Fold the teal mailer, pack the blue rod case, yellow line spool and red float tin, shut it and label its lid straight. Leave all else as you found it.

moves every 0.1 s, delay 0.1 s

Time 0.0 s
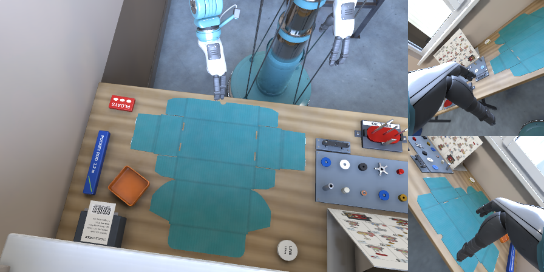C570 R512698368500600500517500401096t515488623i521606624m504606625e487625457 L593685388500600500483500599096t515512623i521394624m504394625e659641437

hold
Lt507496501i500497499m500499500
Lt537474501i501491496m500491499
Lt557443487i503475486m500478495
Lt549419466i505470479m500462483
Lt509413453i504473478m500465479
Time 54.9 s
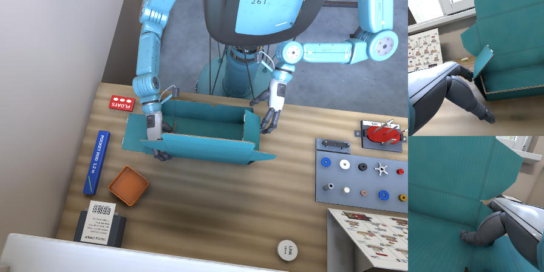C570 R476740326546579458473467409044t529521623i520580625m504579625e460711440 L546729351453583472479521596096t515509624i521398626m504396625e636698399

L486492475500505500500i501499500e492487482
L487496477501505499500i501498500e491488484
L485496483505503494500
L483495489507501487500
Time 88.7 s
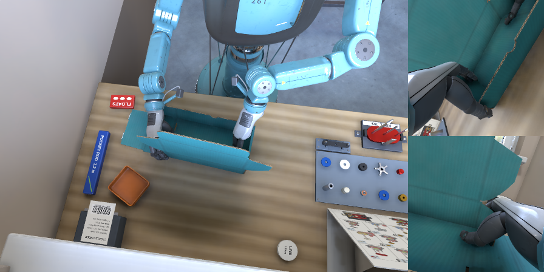C570 R474740326540577450462464415043t529521623i520580625m504579625e470714442 L537731334522598499546490588083t515500625i521406626m505398625e608678377

L505501500498512497500i500497500
L504502499497510498500
L503502498497510498500m499504500
L505502496495513497500m499505500
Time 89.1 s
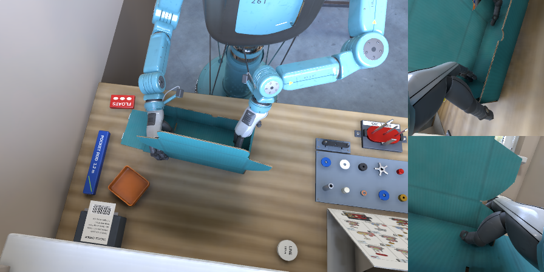C570 R474740326540577450462464415043t529521623i520580625m504579625e470714442 L540731334526596491564490576090t515504625i521402625m505398625e613677377

L504502496494512496500e509494497
Lm498505501
L501501498499502499500
hold
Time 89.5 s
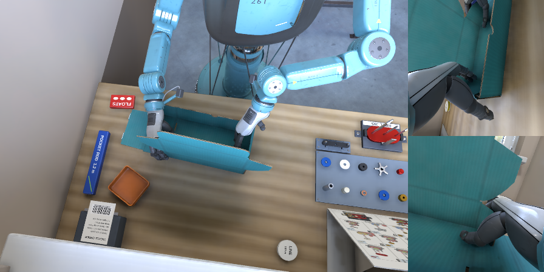C570 R474740326540577450462464415043t529521623i520580625m504579625e470714442 L541731333528594480575492566088t515505625i521402626m505401625e616675376

Lm499504500
R500501499500500500500 L500501499500500500500
hold
hold
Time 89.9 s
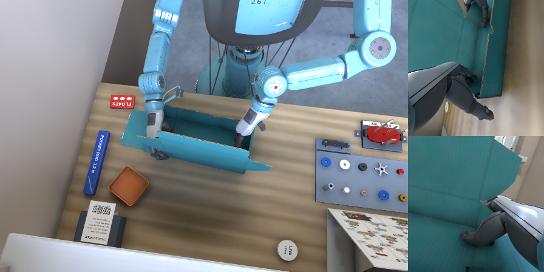C570 R474739326541577450462465414044t528521623i520580625m504579625e470714442 L541731333528594480575492565087t515505625i521402626m504402625e616675376

L500500500m499502500
Lm499501500
hold
R499508501500499504500 L500500499500500500500
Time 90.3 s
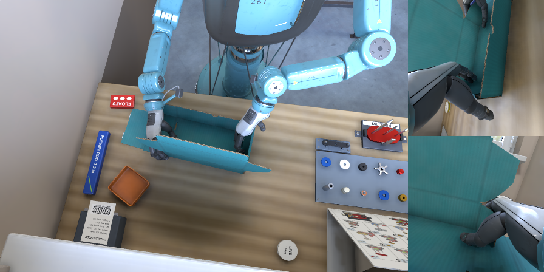C570 R474739326541576450461465415046t526518624i520579625m504579625e470714442 L541731333528594480575492565087t515505625i521402626m504403625e616675376

R498514502499499506500 L501500499500501499500
R497516502499499506500 Lm499500500
hold
L500502499500500500500
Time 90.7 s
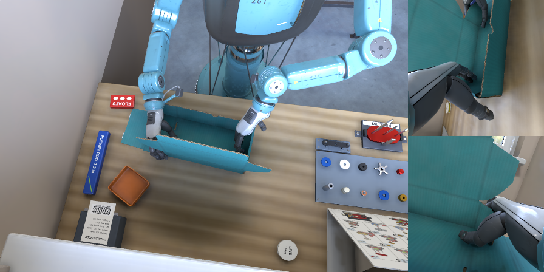C570 R473740326539576449463462415044t532520623i520580625m504579625e469714443 L541731333528594479576491564088t515505625i521402626m504402625e616675376

hold
hold
R500512500500500504500 L500503495497507500500t500497500i500503500m500501500
R500512500499500504500 L500505491495513500500t500491500i500509500
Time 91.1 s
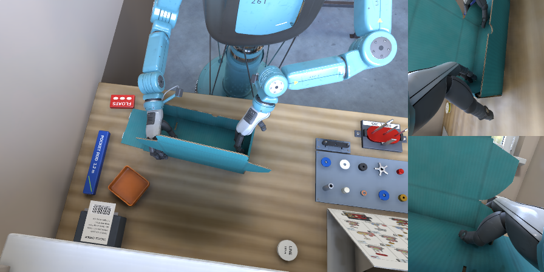C570 R473740326540576449463463415044t532521623i520580625m504579625e468713443 L541731333528594478577492563087t515504625i521402626m504402625e617675376

R500512501498500504500 L500505489493516501500t500489500i500511500
R500512501498500504500 L499505490493517501500t500490500i500510500
R500512500498500504500 L498505491493517501500t500490500i500510500
R500511500 L498505491493516501500t500490500i500498500
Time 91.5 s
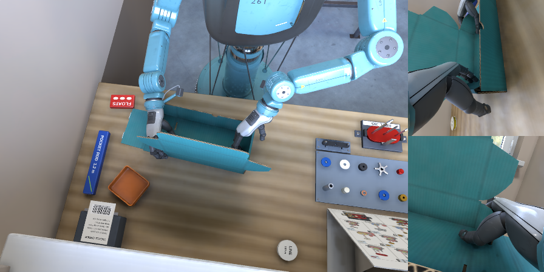C570 R473740327539575447463460416043t532521623i520580625m504579625e468713444 L541733329521591465588497547071t515494625i521413626m504402625e621675376

L498505491493516501500t500491500
L498504491493517501500t500491500m500499500
L497504492493517501500t500491500
L496504494493516501500t500491500i500499500
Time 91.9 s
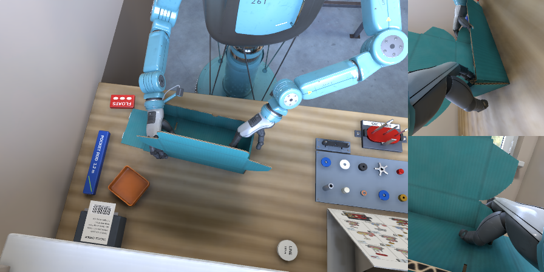C570 R474740327539575447463460416043t532522623i520580625m504579625e468713444 L540734325508586450598503521059t515481625i521411626m504402625e624674376

L495504494493516501500t500491500e502489496
L496504495493517501500t500491500i500499500
L498504495493517501500t500499499i500503500m500502500
L500504495493517501500t500500498i500505500m500503500
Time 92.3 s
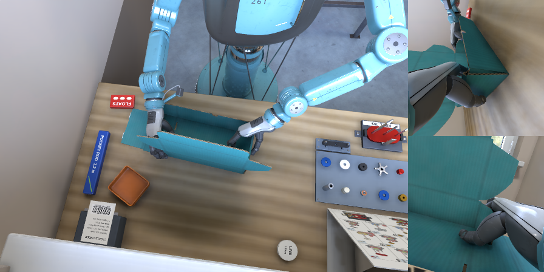C570 R474740327539575447463460416043t532522623i520580625m504579625e468713444 L538735323496581442600505500051t515471625i521410626m504402625e625670375

L501504495493516501500t500498498i500506500m500505500
L502503495494515501500t500497499
L502502496496510500500
Lt500498500i500503500
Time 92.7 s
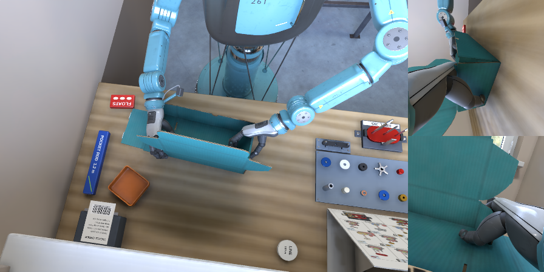C570 R474740327539575446463459416043t532522623i520580625m504579625e468713444 L538736321480575437597505476044t515469623i521414626m504406625e624662372

L501502499t500497500i500504500m500501500
R500501499500500500500 L500501499500500500500t500496499i500505500m500502500
Lt500495499i500506500m500503500
Lt501494499i500506500m500503500
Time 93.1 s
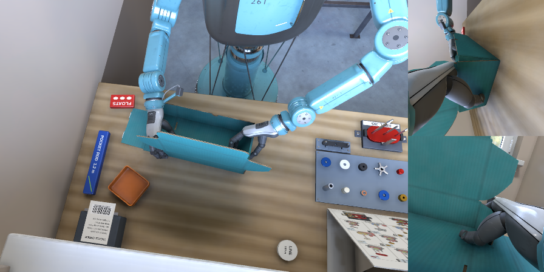C570 R474740327540575447462460416043t531521623i520580625m504579625e468713444 L538736321478574436596505472040t515467623i521415626m504408625e623660371

Lt501493498i500506499m500503500
Lt501492498i500507499m500504500
Lt501490497i500507499m500504500
R500507500500499504500 Lt501489497i500506500m500504500
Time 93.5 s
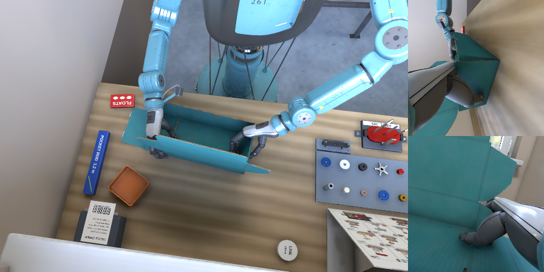C570 R474739326540574446462461416046t529519624i520580625m504579625e468713444 L538736320479574436596504473033t516464623i521420625m504412625e623660371

R500512500500499506500 L500502501501501501500t501488496i500506500m500503500
R500514500500499506500 L500503501t501486496i500506500m500503500
R500514499500499505500 Lt502485495i500507499m500504499
Lt503483494i500507499m500504499
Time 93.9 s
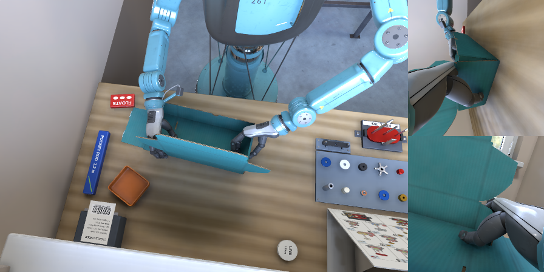C570 R473739327539575446463459417045t531520623i520580625m504579625e468713444 L538736320479575437596505473026t515462623i521425625m504416625e622659371

R501513499 Lt503481493i500508498m500504499
Lt503480493i500508499m500504500
Lt503479492i499507499
Lt504478491i499507499m500503500
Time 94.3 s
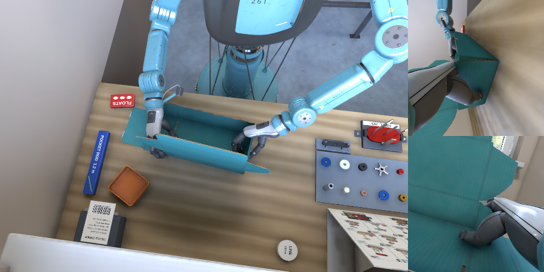C570 R473739327539575446464459416045t532520623i520581625m504579625e467713445 L538736320480575437596504474020t515460623i521430625m504422624e622659371

Lt504478490
Lt504477489i500507498
Lt504476489i500507498m500501500
Lt505476488i500508498
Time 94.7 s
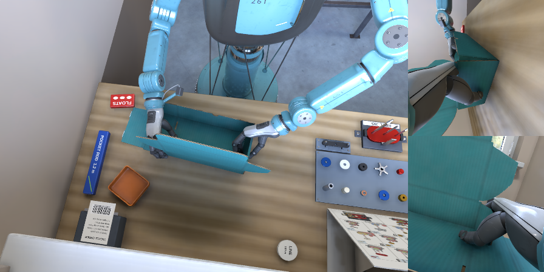C570 R473739327539575446464459416045t532520623i520581625m504579625e467713445 L539736320480575437597504474017t515459623i521431624m504424624e622659371

Lt505475488m500501500
Lt505474487i500508498m500501500
Lt505473486m500502499
Li499509497
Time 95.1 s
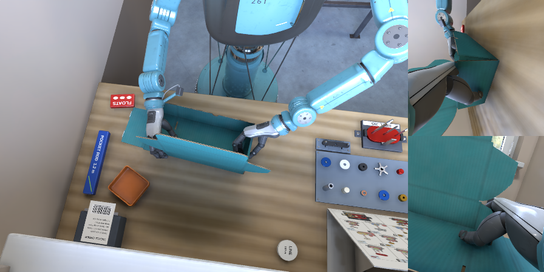C570 R473739327539575446464459416045t532520623i520581625m504579625e467713445 L539736320481575437597503474015t515458623i521432624m504425624e622659371

hold
hold
Li500508498
Lt505473485
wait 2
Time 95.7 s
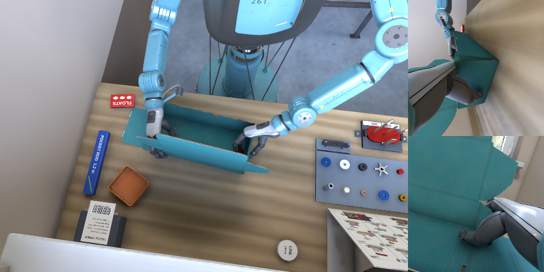C570 R473739327539575446464459416045t532520623i520581625m504579625e467713445 L539736320481575437597503475013t515458622i521433624m504426623e622659371

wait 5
R501513499498500504500 L494502502499504503500t505477488i499506498m500499500
R501512499496500505500 L493502502t505479490i499504499m500498501
R501512499495500505500 Lt504481491i500503499
R501512499494500505500 Li500502500m500498501
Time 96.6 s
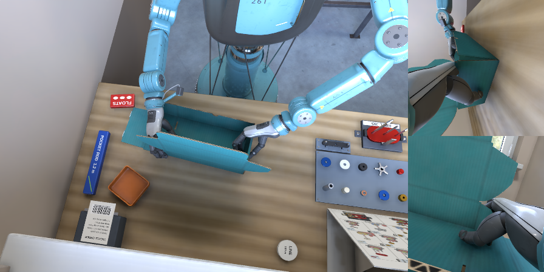C570 R473739327538574444464456417045t532520623i520581625m504579625e467713445 L539736320480575437597504474014t515459623i520433624m504425623e622659371

R501512499 Lt504481491i500502500
Lt504480491
Lt504478490
Lt504477489
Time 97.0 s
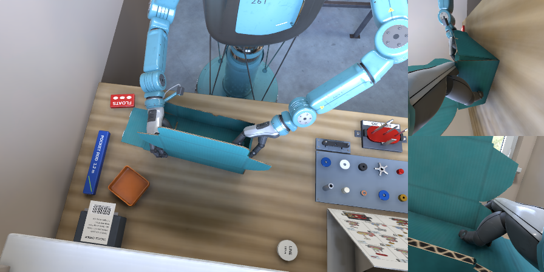C570 R473739327537573442465453419044t532521623i520580625m504579625e466712446 L538736320479575437596504473017t515460623i521432624m504424624e622659371

hold
L495505502
L495510502
L495514502i500504499m500501500
L495517502t503479491i500507498
L496520501499504501500
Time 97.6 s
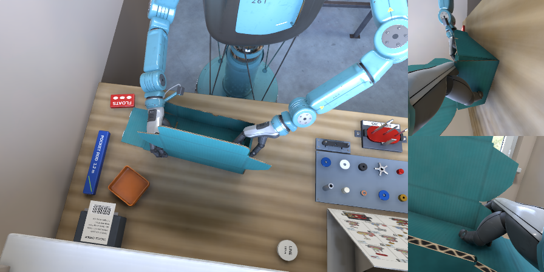C570 R473739327537572442465453419043t532521623i520580625m504579625e466712446 L538736320479575437596505474016t514460623i521433624m504424624e622659371

L496523501t504479491
L496524501t505480491i500502499m500499499
Lt505480492m500499500
R499503497501500500500 L499502497500500500500
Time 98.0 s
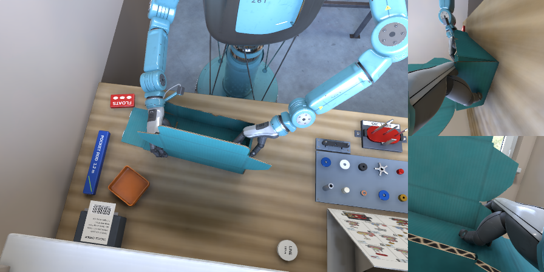C570 R473739327537572442465453419043t532522623i520581625m504579625e466712446 L538737321480576439596505474015t511461623i521437623m504424624e620657370

Li500501500
L496503497t507480493i500505499m500503500
R501504500498500503500 Lt505482493i500506498
Li500507498
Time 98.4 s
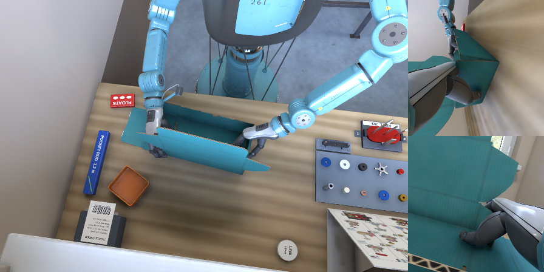C570 R473739327539573443463455418045t529520623i520579625m504579625e466712446 L539737320482578440597504476012t512457622i521435623m504424624e619655370

Lt504483493i500505499
Lt503487495i500501500m500499500
Lt503492498i500498501m500497501
Lt502494498i500497501m500496500
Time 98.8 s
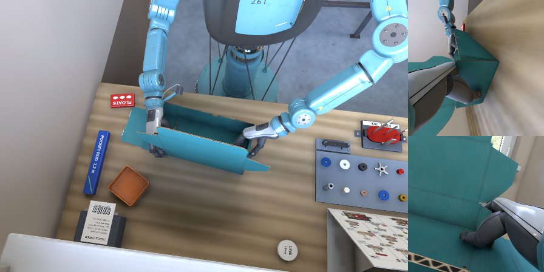C570 R473739327538572443463455419045t529519624i520580625m504579625e466712446 L539736320482578440597504476011t512457623i521436623m504426624e620656370

L496508500497503502500t502494498m500497500
L493512500495505502500t502495499i500499500m500498500
L494514501495505501500t503494498i500498500
L496515500t503493498m500499500
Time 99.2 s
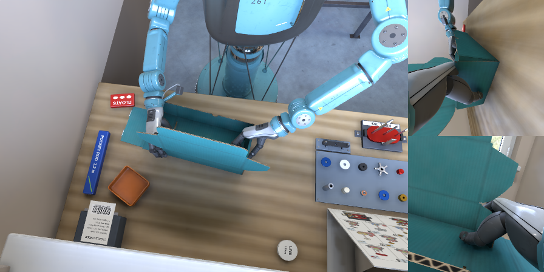C570 R473739327538572442463455419045t529519624i520580625m504579625e466712446 L538736320479576438596505473019t513461624i521432624m504422625e620657370

L497517500i500498500
L497517500
R500506498 L497517500t503491498m500499500
hold
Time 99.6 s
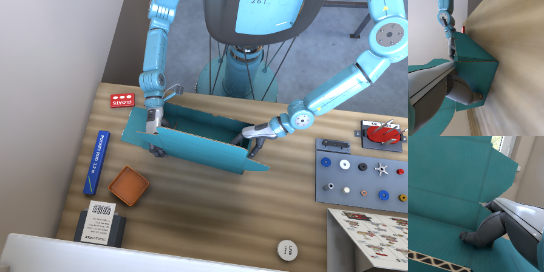C570 R473739327538572442463455419045t529519624i519580625m504579625e466712446 L537737320478576439596505472023t512463625i521429624m504421625e618656370

Lt503491498
hold
hold
L498512499t504488496i500502500m500501500
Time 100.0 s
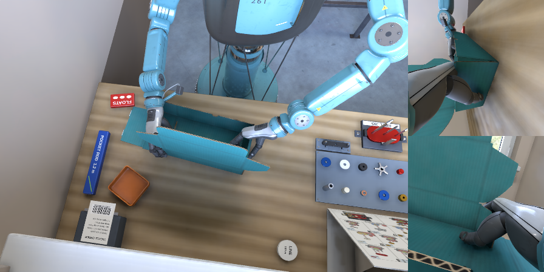C570 R473739327538572442463455419045t529519624i520580625m504579625e466712446 L537737320478577440596505472024t512464625i521429624m504421625e617656370

R500505498498499503500 L499508499t505479493i499508499m500504500
R500505499497499503500 L499504499t506469486i499515496m500508499
R501506499497500503500 L498501499t506467484i499516495m500508498
R501506499 L497500500t506466483i500512496m500507498
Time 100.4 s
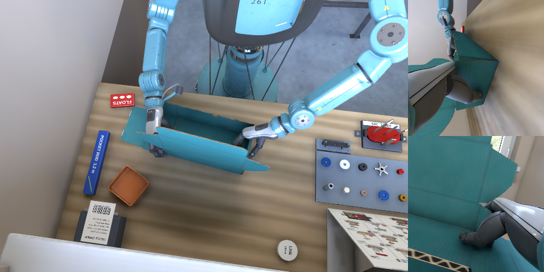C570 R473738327538572442464454419046t529519624i520580625m504579625e465712446 L538737320480576439596503472012t514460624i520439623m504427624e618656370

R501506499498500503500 Li500507498
Lt504467483
hold
hold
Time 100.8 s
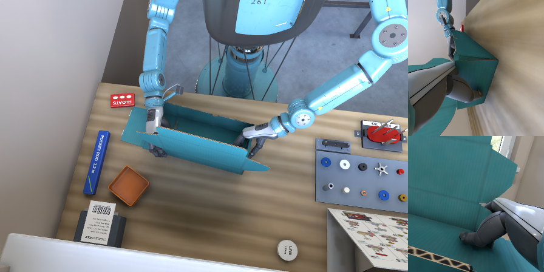C570 R473738327538571441464453419046t528519624i520580625m504579625e465712446 L538736320480575437596503473008t515458624i521440623m504432622e620657370

Lt503468483
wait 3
R499503500503499503500t492491501i502501500m500502500
R497501501508499503500t491482501i501508501m500512501
R495498502510499503500t490473501i501519501m500523501 Lt502468483
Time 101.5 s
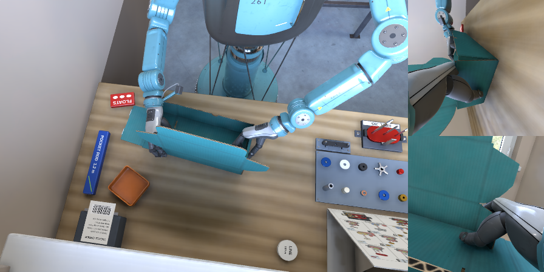C570 R473738328538574444464456417049t528517624i520581625m504581625e465712446 L538736320480575437596503473007t515458624i521439623m504432622e620657370

R494496502512499502500t490473499i500520499m500523499
R489493504514498502500t488473497i501517498 Lt502470484i500510497
R482490506517498503500t486472493i502517495m500506499
R474488507517496506500t485479492i502514495
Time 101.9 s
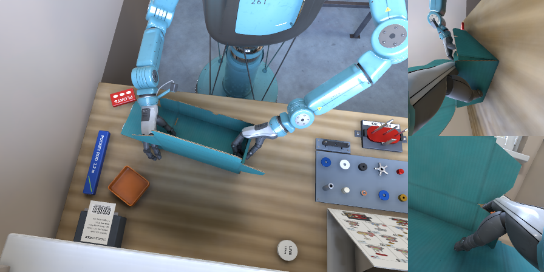C570 R470737330539582457465470411088t526498626i520599626m504605625e465712444 L537736320479575438596503472006t514456624i521438623m504432622e620657370

R470487509514494510500t488490494 Lt503471485i499513496m500502500
R469486513510491512500t497502501i501503499 L500502500t503471486i499515495
R472485518507488511500t503508504i500496502 Lm500502500
R481480525503485505500t505508504i499494503 Lt503471486i499516495m500503500
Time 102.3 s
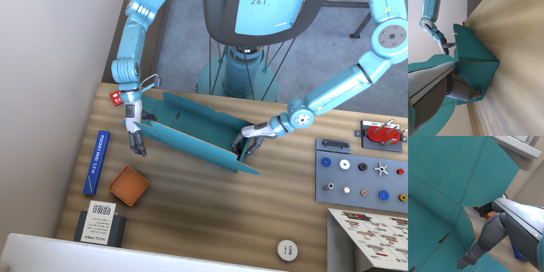C570 R457731336530593479478486404096t511481620i522613621m504607625e450705440 L537736320478575438596504471004t514453623i522436624m504432623e620657370

R493477531500483499500i499494502e480477524
R512478533498483496500t501502501e492484526
R528480532497483495500 Li499518494m500504499
R538484530497483495500
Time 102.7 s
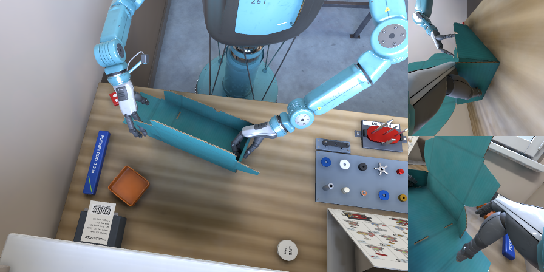C570 R455723347533593486498485401096t515487623i521603625m504607625e441696448 L537736320477575438596504471004t514453624i522435624m504432623e620657370

R542486527496483496500
R545488524496483496500
R546491522495483496500 Lt503472486i498516495
R548495520494484497500
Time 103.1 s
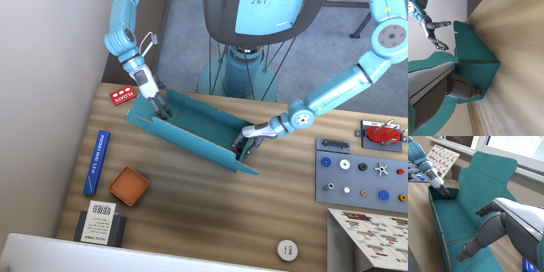C570 R475716360543590490524478405096t515487623i521602626m504606625e443694457 L537736320477575438595505470004t514453624i522436624m504432624e620657370

R549499518494485499500
R550505513493487501500 Lt503473486
R550512509492490503500e518514501
R550518505491492505500e525519500 Lt503474487m501503498
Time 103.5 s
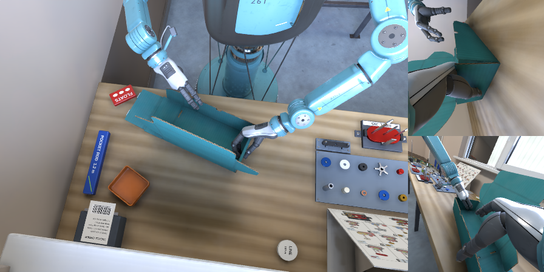C570 R495717367544589490542470415096t515487623i521602626m504606625e446696460 L537736320477575438595505470004t513453624i522436624m504432624e620657370

R548522501491494508500e530521499
R545524498491497512500e536522499
R543524496491499514500e543521500
R537520491492500513500e544520497 Lt503472486i499517494m500504499
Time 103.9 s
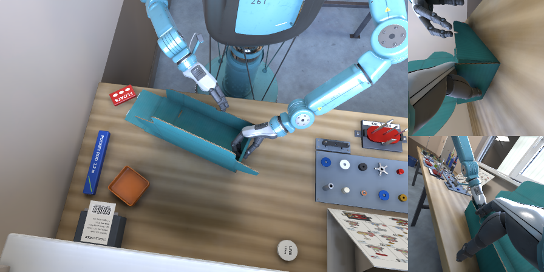C570 R515726367533592481552465422096t515487623i521602626m504607625e459704460 L537736320477575438595505470004t513453624i522436624m505432623e620657370

R529519487495500512500e533517489
R516516486499500508500m502493502e512512483
R504512488m502490503e496507481
R497511489m502487504e493505481
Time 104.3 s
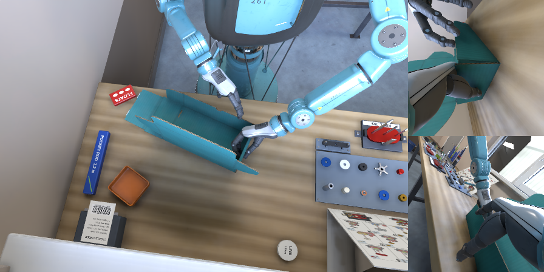C570 R525729362522593470555462426096t515487623i521602626m504614622e472710457 L537736320477574437595505470004t513453624i522436624m505432623e620658370

R495509488m501487504
R497503492m502490503
hold
Ri499506498
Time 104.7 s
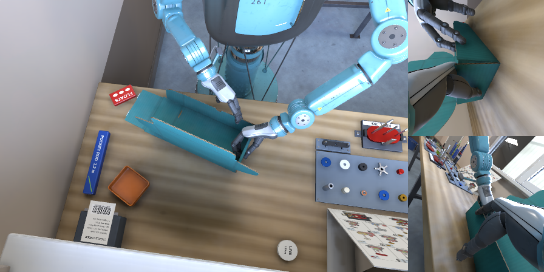C570 R524731358521594473557466425096t515488623i522601626m505603626e470712451 L537736320477575438595505471004t513453624i522436624m505432623e620658370

Ri499507497m500499500
Ri498508497
Ri498508497m500501500 L501503499
Ri498508497 L501505499497501499500
R499500498i498508497m500501499 L501507499497501497500
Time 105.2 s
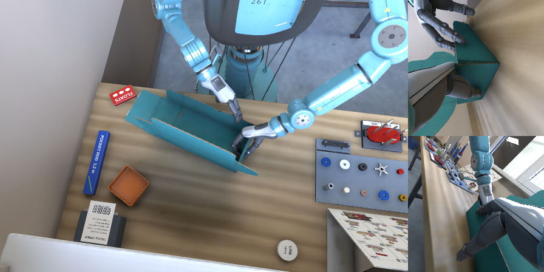C570 R523731358520594474557467425096t515488623i522604625m504604626e470712451 L537736320477575438595505471004t513453624i522436624m505432623e620658370

R498500496i497507497 L502509499497500496500
R498500495m500501499 L502510498497500497500t504473486i499516494m500504498
R498500494
R498499493 Lt506471485i499516495m500502500
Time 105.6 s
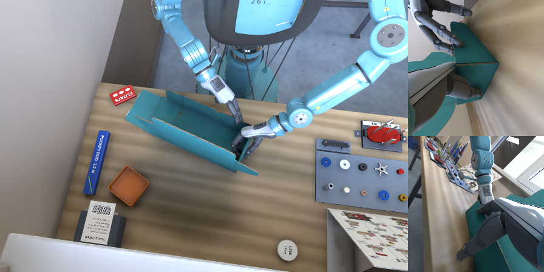C570 R523732358520594474557467425096t515488623i522606624m504605625e469712450 L537737320480574436596501471004t512453624i521436624m505432623e619657370

R497499493m501500500
R498500494i497506497m502500500
hold
Ri495507497m501501500
